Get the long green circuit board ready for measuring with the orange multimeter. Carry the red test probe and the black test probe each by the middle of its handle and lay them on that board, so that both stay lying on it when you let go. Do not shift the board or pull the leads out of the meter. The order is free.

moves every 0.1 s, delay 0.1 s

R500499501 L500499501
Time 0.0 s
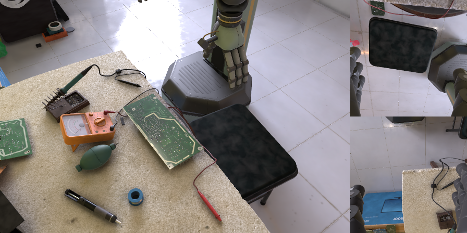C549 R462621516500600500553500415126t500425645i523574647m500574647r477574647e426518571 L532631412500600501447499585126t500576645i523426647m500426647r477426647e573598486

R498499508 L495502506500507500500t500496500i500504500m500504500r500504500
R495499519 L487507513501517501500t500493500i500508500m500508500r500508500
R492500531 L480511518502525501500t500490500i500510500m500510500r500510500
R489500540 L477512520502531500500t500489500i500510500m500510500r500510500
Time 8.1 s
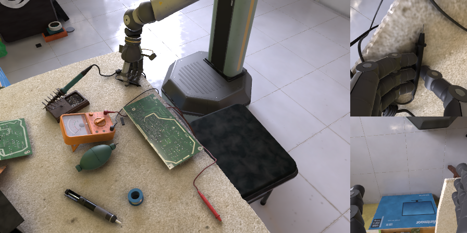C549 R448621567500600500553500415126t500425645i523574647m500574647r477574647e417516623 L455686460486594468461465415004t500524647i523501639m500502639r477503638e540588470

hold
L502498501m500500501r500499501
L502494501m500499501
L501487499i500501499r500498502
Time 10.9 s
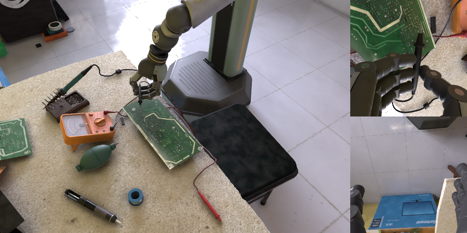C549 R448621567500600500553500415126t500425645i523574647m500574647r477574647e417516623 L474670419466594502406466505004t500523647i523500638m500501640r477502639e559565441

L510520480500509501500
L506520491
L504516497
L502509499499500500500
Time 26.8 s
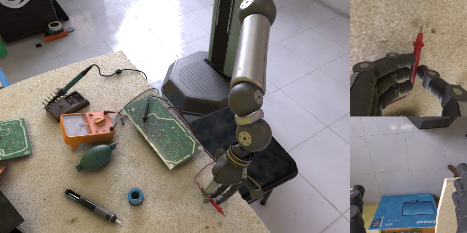C549 R448621567500600500553500415126t500425645i523574647m500574647r477574647e432547639 L524676335471594482421465450005t500518647i523501637m500495642r477504639e557592425

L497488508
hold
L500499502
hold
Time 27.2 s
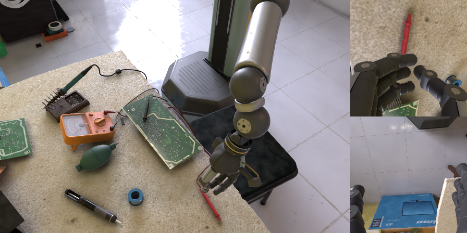C549 R448621567500600500553500415126t500425645i523574647m500574647r477574647e432547639 L523672337471594482421466450004t500517646i523501637m500495642r477503639e560589425

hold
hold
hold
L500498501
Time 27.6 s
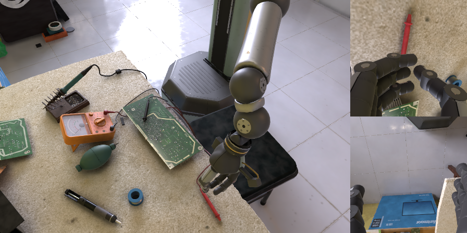C549 R448621567500600500553500415126t500425645i523574647m500574647r477574647e432547639 L523672338471594482421466449004t500517646i523501637m500495642r477503639e560589425

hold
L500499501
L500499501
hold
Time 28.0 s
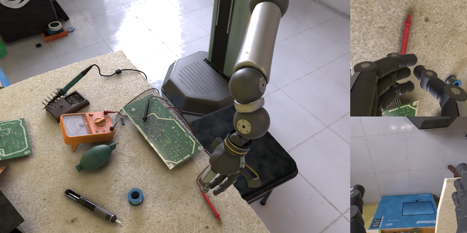C549 R448621567500600500553500415126t500425645i523574647m500574647r477574647e432547639 L523672337471594482421466449004t500517646i523501637m500495642r477503639e559590425

Lt500505499i500502501m500507497
hold
Lt500506499
Lt500507499i500500501
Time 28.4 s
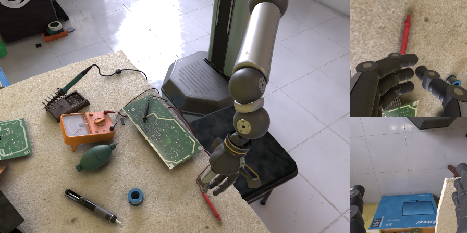C549 R448621567500600500553500415126t500425645i523574647m500574647r477574647e432547639 L522672337471594482421466449002t500521646i523503638m500501640r477503639e559590425

Lt500508500
Lt500509500
Lt500510500
Lt500510500
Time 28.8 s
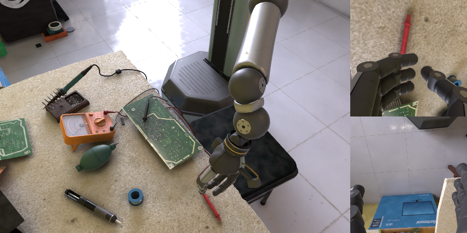C549 R448621567500600500553500415126t500425645i523574647m500574647r477574647e432547639 L522672337471594482421466449010t500530645i523503639m500502639r477503639e559590425

Lt500509499
hold
Lt500504500
hold
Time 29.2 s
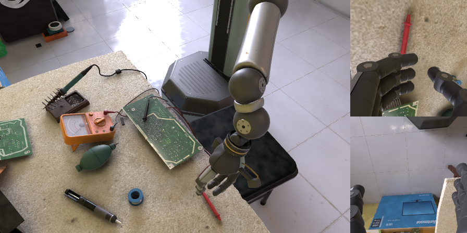C549 R448621567500600500553500415126t500425645i523574647m500574647r477574647e432547639 L522672337471594482421466449019t500538645i523502639m500502639r477503639e559590425

hold
L506509499499503500500
L511520496499506500500
L511528494499506500500
L507528494499505500500
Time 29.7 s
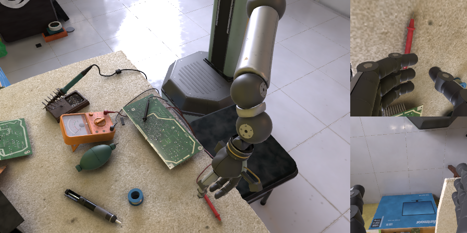C549 R448621567500600500553500415126t500425645i523574647m500574647r477574647e432547639 L525678336470594483418465454020t500539645i523502639m500502639r477503639e556597426

L503522496
L500515498500501500500
L499506500
hold
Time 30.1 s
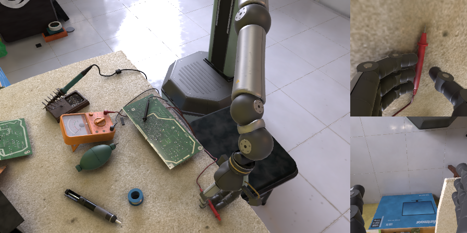C549 R448621567500600500553500415126t500425645i523574647m500574647r477574647e432547639 L526687334470594485416466457019t500539645i523503638m500503639r477503639e552607427

hold
hold
Lt500491500i500499501
Lt500494502i500499502m500498501
Lt500494502i500498502
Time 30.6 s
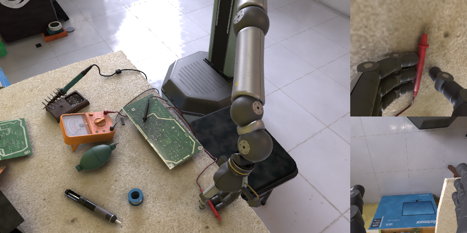C549 R448621567500600500553500415126t500425645i523574647m500574647r477574647e432547639 L526687334469594484417465457015t500536645i523503639m500503639r477503639e552606427

Lt500494501
Lt500492500
Lt500491500
Lt500491500i500497501
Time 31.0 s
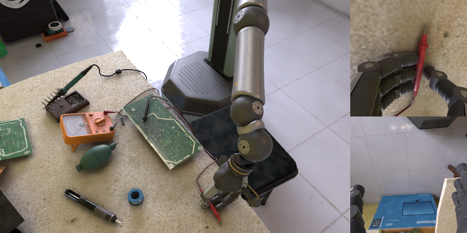C549 R448621567500600500553500415126t500425645i523574647m500574647r477574647e432547639 L526687334469594484417465457009t500529647i523503639m500502639r477503639e552606427

hold
Lt500491499i500500499m500501500
Lt500490499
Li500502499m500503499r500501500
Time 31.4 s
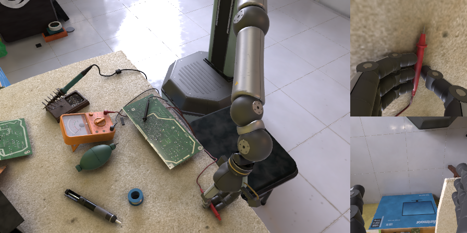C549 R448621567500600500553500415126t500425645i523574647m500574647r477574647e432547639 L526687333469594484417465457006t500525647i523502639m500502639r477502639e552606427

Lr500502500
Lt500491498i500503500m500504498r500503499
L501500503i500504500
L501499503
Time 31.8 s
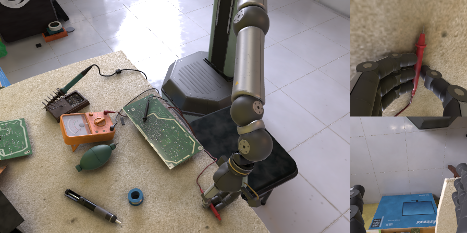C549 R448621567500600500553500415126t500425645i523574647m500574647r477574647e432547639 L526686333469594484417465457004t500524648i523502639m500502639r477502639e552606427

hold
L501498503i500499499m500500499r500500499
L501493503i500497500
L501486502i500496500m500499499
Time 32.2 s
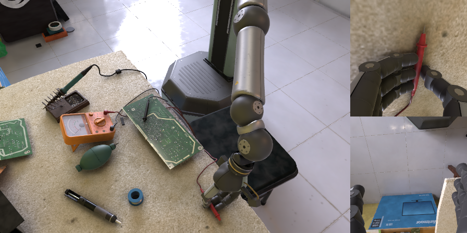C549 R448621567500600500553500415126t500425645i523574647m500574647r477574647e432547639 L526686334469594484417465457004t500524648i523502640m500502639r477502639e552605427

L499477504i500498499m500501499r500502498
L497472507i500502498m500503498r500503498
L494471512i500506497m500505498r500504498
L493474514
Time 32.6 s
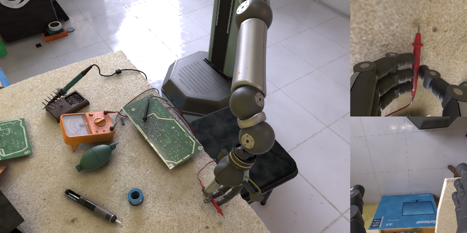C549 R448621567500600500553500415126t500425645i523574647m500574647r477574647e432547639 L525677335469594484417465457004t500522648i523499639m500500639r477501639e554596426

L495484511
hold
hold
hold
